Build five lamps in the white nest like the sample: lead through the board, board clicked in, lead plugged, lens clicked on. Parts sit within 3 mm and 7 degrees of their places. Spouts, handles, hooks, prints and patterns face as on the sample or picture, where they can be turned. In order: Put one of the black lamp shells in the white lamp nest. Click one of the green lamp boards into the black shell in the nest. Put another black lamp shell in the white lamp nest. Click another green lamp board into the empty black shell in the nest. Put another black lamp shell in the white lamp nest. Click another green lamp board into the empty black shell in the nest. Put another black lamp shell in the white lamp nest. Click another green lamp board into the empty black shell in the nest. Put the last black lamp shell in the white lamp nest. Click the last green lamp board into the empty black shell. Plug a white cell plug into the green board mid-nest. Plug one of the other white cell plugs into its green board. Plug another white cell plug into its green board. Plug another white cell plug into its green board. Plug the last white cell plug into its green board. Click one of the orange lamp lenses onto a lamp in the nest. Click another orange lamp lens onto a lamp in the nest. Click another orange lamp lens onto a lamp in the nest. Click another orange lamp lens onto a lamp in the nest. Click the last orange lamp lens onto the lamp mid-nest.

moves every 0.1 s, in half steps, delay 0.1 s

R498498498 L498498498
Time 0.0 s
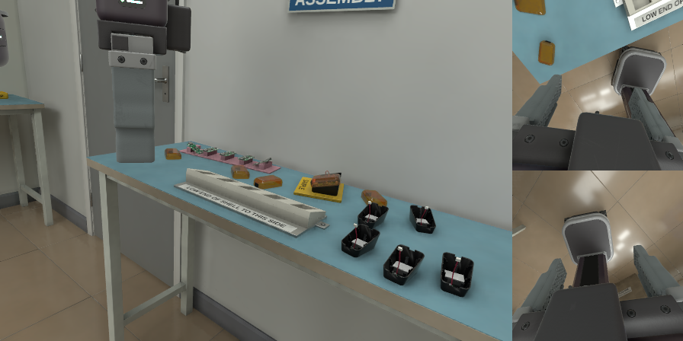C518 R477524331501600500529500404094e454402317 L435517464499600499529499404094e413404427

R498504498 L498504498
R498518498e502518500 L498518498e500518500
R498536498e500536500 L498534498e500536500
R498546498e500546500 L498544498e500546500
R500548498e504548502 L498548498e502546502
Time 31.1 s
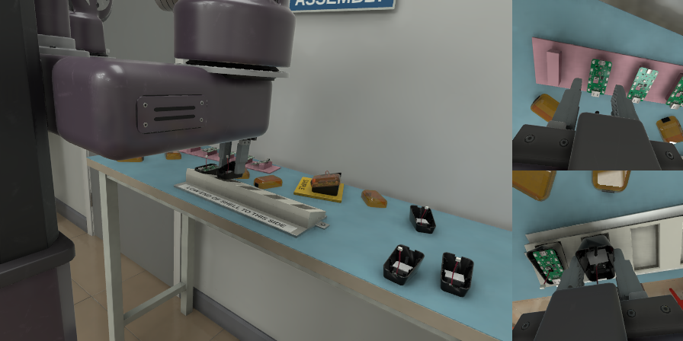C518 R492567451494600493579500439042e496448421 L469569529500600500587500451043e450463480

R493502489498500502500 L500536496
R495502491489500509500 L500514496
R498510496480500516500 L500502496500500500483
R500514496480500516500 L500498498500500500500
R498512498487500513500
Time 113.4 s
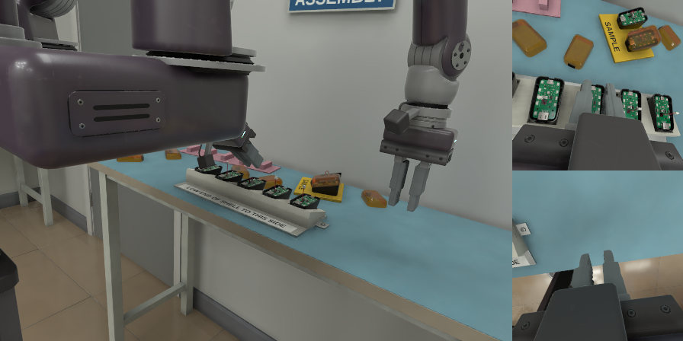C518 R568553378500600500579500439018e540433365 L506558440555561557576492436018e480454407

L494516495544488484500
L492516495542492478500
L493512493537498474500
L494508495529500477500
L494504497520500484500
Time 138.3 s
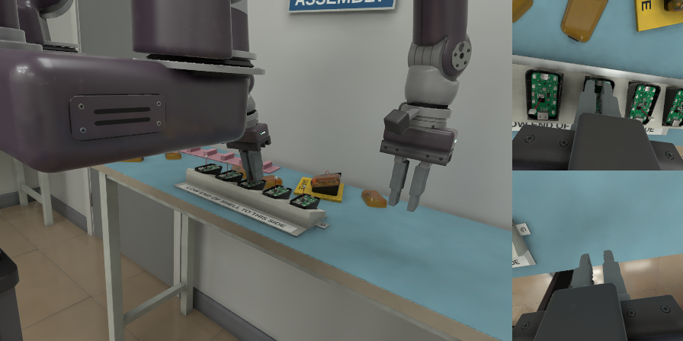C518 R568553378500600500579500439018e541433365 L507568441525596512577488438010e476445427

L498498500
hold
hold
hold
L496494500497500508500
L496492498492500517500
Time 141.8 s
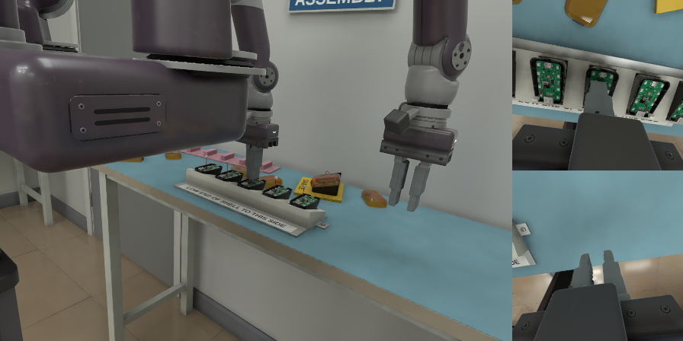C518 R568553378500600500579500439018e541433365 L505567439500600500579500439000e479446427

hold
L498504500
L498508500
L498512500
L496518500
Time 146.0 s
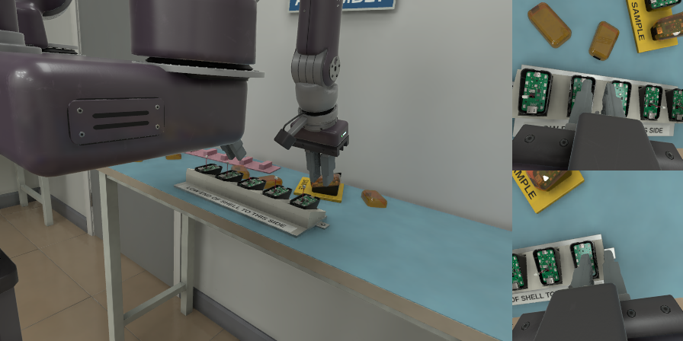C518 R540555414525590536579502439018e517436381 L495557449547582533575483436018e469441431

R478502522532500481500 L485498506517496494500
R485500512522500486500 L491500505511498495500
hold
hold
hold
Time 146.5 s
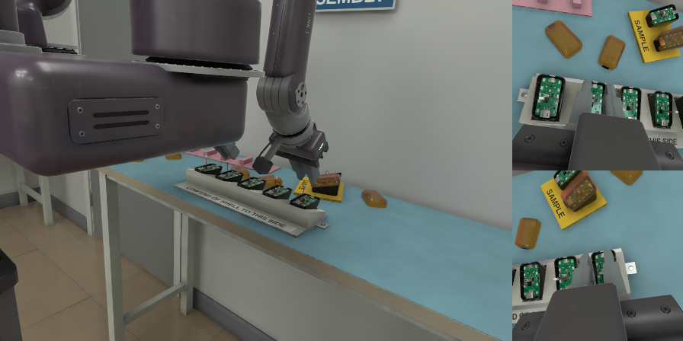C518 R535556419537574556580505440018e513444385 L492557451551574544575487435018e471446431

hold
L498498498
hold
L498498498
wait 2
R498504498507500493500 L498502496510498497500
R496508496514502485500 L499506494521494494500
R495512491521504476500 L497510492531492491500
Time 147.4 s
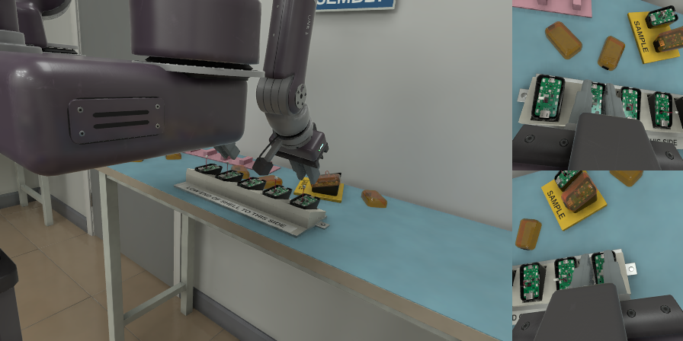C518 R536556419538573557580505441018e513446385 L492557451551573546575488435018e472447430

R495512491527504471500 L495512491537492488500
R495510491531502469500 L495510491540492484500
R495508491531502469500 L495508491540494480500
R495504493533502471500 L495506493539496476500
R494502495533500473500 L495502493535498474500
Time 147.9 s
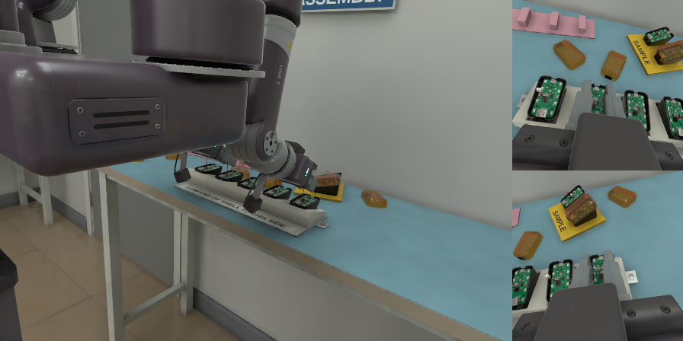C518 R535560418555543572579500439018e506471389 L491560449555544571579500438018e483473412

R496500498524500478500 L496500496528500479500
R496498498515500488500 L496500498518500486500
R498496498509500493500e503526514 L496498498509500493500e487520491
R498498498504500498488 L498498498504500498488
R498498500500500500500
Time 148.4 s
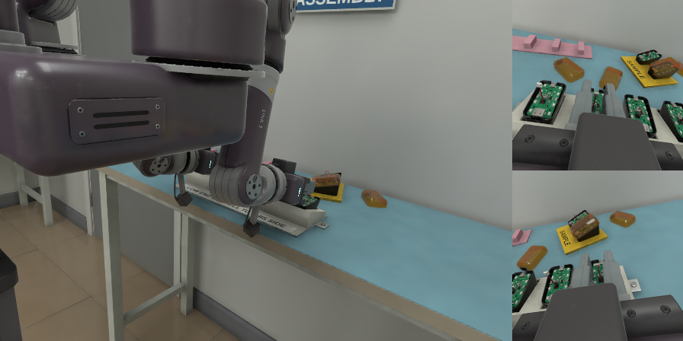C518 R534560417560523577579500439018e504481390 L491561449560523577579500439018e482484407

L498498500500500500500
hold
R498500498500500500497 L498500500498500500500
R500500500491500507500 L500500500489500507497
R500500500480500516500 L500500500478500516500
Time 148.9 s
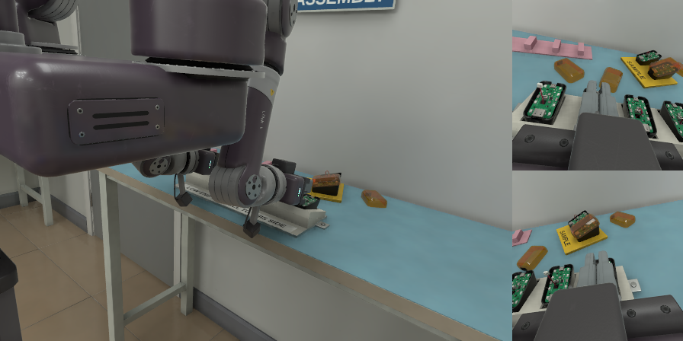C518 R534560417560523577579500439005e505482391 L491561449560523577579500439005e481484407

R500500502471500523506 L500500500469500523500
R498502502465500528500 L500502500463502526506
R500502502464498532500 L500502500459506524500
R500502502464496534500 L500502500456508519500
R498504500466496535500 L500502500454510517500
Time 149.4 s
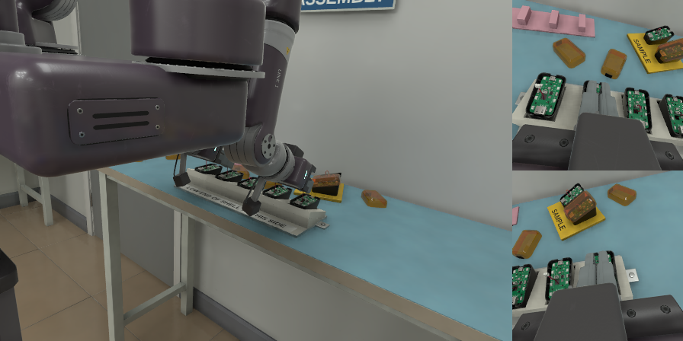C518 R534561418549557566579502439005e511459390 L491562449553557563578497437005e478461420

R498502500466496535500 L498502500454510515500
R498502500466498535500 L498502500456508518500
R498502500464498532500 L498502500457506524500
R498502498461498528500 L498502500462504532500
R498502498459500526500 L498502500468502539500
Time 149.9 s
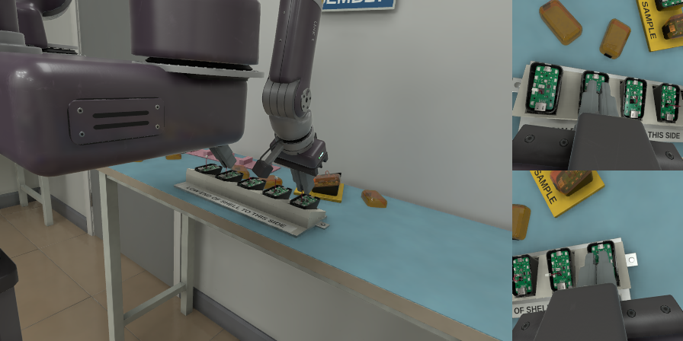C518 R534562418528584547580507440005e516445387 L491563449546582534575485436005e469446432

R498504498459500526500 L498502498470500541500
R496504498459500526500 L498502498472500539500
R496502498461500522500e507498511 L498502498474500537500e519494514
R496502498466500521500 L500502496477500532500
R496502496468500521500 L496504496477500532500
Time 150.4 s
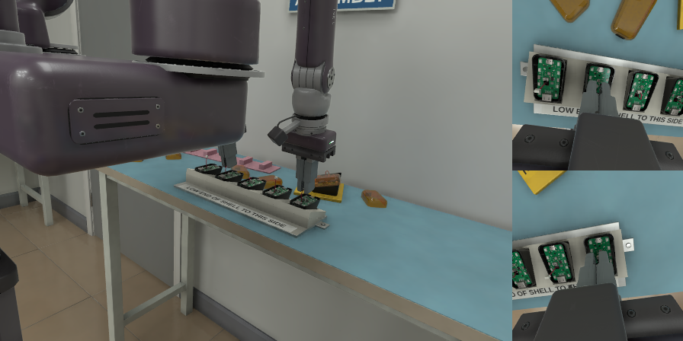C518 R534563418508599513579502439005e518440390 L491563449514599509578495438005e469439434

R494504495465500525500 L494506495473500531500
R494502495463500528500 L494502495467500531500
R494502495463500528500 L497504494463500530500
R494502495467500527500 L497502494463500526500
R494502495474500521500 L494502495472500521500
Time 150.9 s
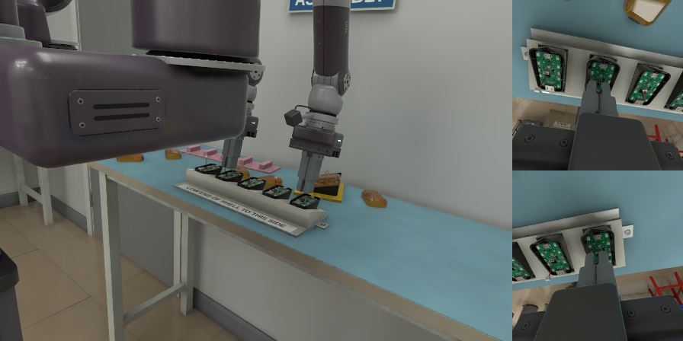C518 R534564417483596478579500439005e525451399 L490565448483596479579500439005e474449441

R496500496485500512500 L494500495483500512500
R496500496493500505500
R498498498498500502513 L498498498498500502513
R498498498
hold
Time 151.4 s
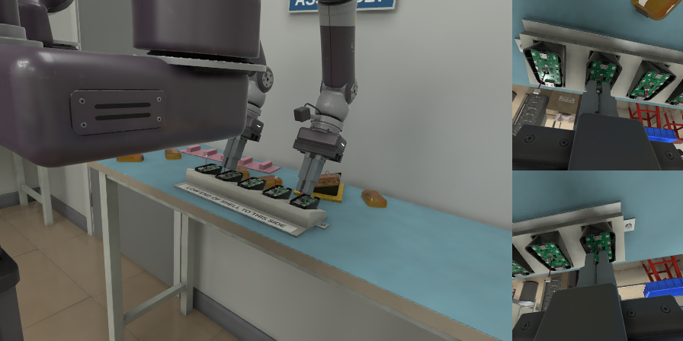C518 R533564417475591468579500439016e527456400 L490565447475591468579500439005e474454443

hold
R500496502502500498500 L500496500502500498500
R503492506509500493500e502476504 L503490506509500493500e498498500
R509486513515500488500 L509484513515500488500
R514478518522500482500 L514478520524500482500
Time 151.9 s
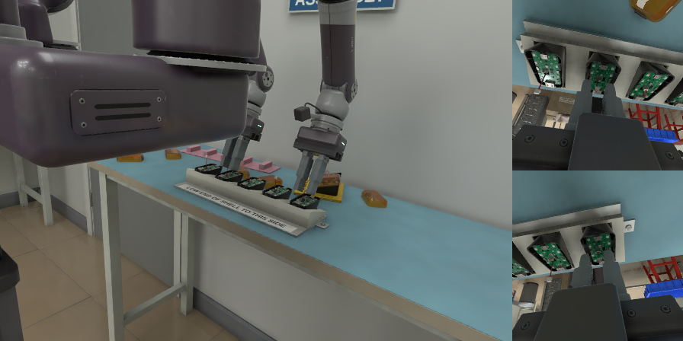C518 R534564417477593470579500439018e527454401 L490565448477592470579500438018e474453443

R516476520524500480500 L516476520524500482500
R512482515518500486500 L512482515518500486500
R507490509511500491500 L507490509511500491500
hold
L500498500
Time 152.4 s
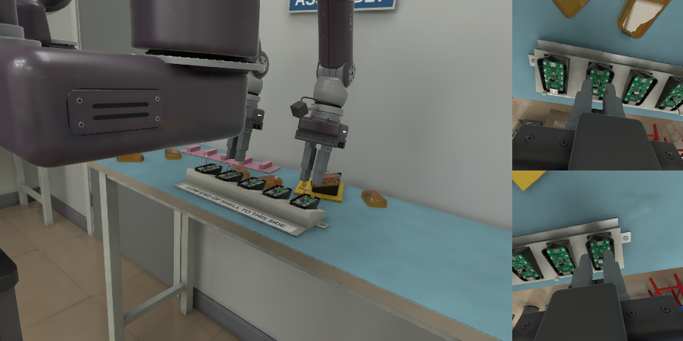C518 R538560422490599486579500439018e524444397 L494560453489598486579500439018e471444439

hold
hold
R498496498509500493500 L496498498511498493500
R498496498518500484500 L496496498522498486500
R497496494528500479500 L496496496527500475500
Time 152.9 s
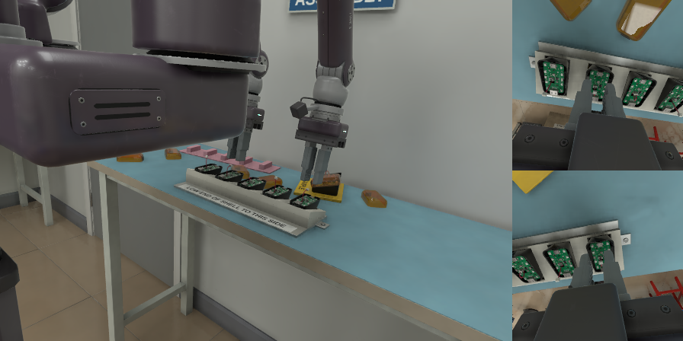C518 R538560422491599489579500439018e524443397 L494561453491599489579500439018e471443439

R495498493537500476500 L494496497530500467500
R496498496539500476500 L496496496528500463500
R496498496539500476500 L498498496526500461500
R498500496539500476500 L496500498526500461500
R498500496541500476500 L496500500528500461500
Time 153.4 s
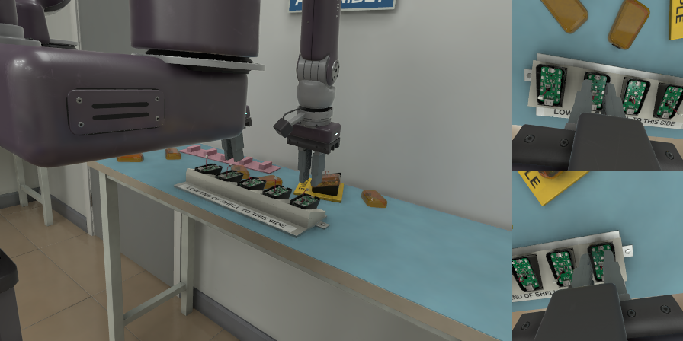C518 R537559421512597520579503439018e519437391 L493560452520597513578492438018e467437434

R496500498541500476500e498526500 L496500498530500461500
R496500496539500474500 L498500496534498465500
R498500496537502470500 L496502496537496472500
R498500496536502468500 L496502498541494476500
R498500496534504467500 L498500498544492481500
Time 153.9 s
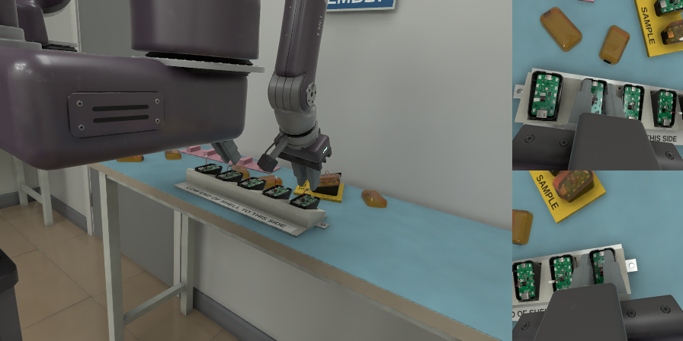C518 R536560420535577554580506440018e517449391 L492561451549576542576487436018e471450429

R496500496532504465500 L498500496546490485500
R496500496534504465500 L496500496544490484500
R498498498534502467500 L496500496542492480500
R496498498536502468500 L496500496543494476500
R496498498535500472500 L497500494539498474500
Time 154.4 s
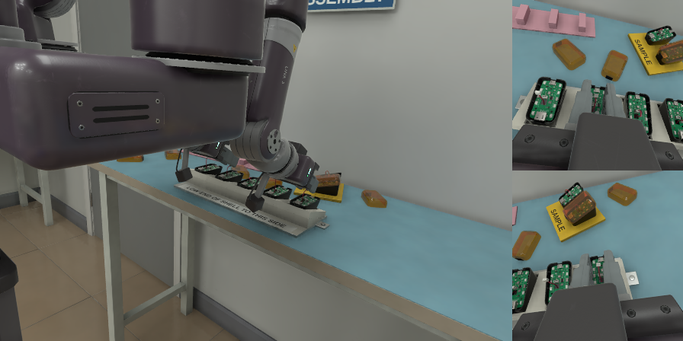C518 R536560419553548570579501439018e511467395 L492561451554549568579499438018e479467416

R496498496526500479500 L496500496529498477500
R498498498518500484500 L496500496520500484500
R498498500511500491500 L498498498e469516487
L498498500504500498500e469498493
hold
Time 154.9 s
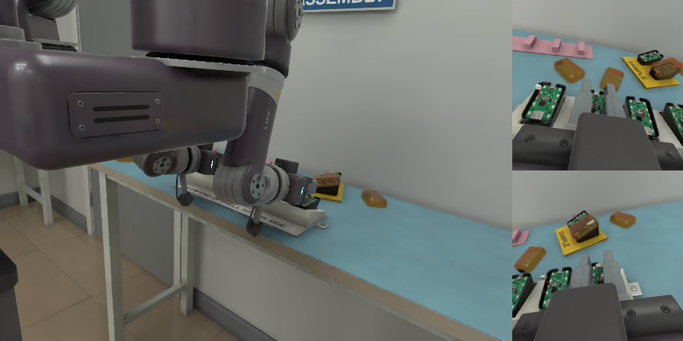C518 R535561419560522577579500439018e507483394 L492561450559522577579500439018e476482408

L498500498
hold
hold
R498498498
L500500500
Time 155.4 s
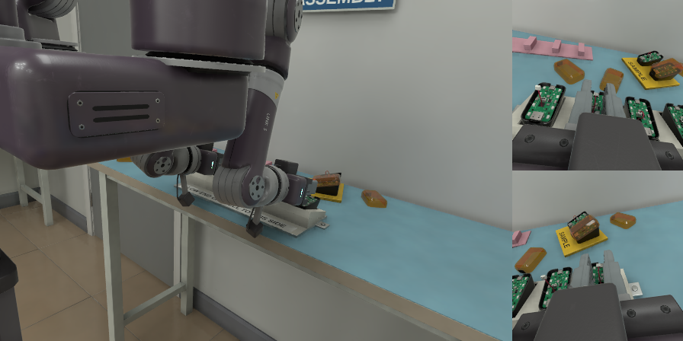C518 R535561419560522577579500439018e507483394 L491561450559522577579501439018e476482407

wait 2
L498498500
hold
R498498500
R500500504 L498498502
hold
